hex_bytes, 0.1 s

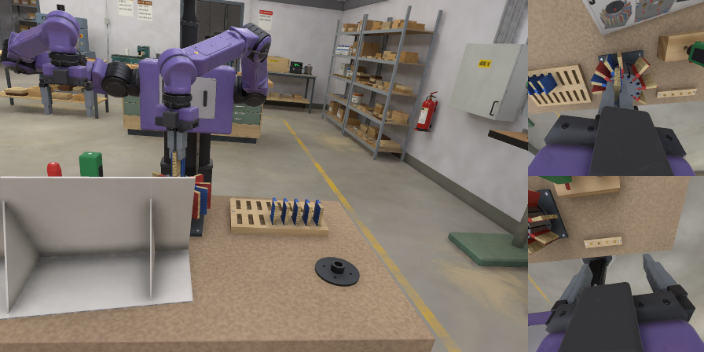R -522 226 951, 0 100 0, -98 0 -19, 94. L -194 281 835, 1 100 1, -98 1 20, 11. Base. Camera 515, 4 36 93, 99 -10 0

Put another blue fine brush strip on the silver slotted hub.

80080080080080080000082D84F85780280181AFFE800800800
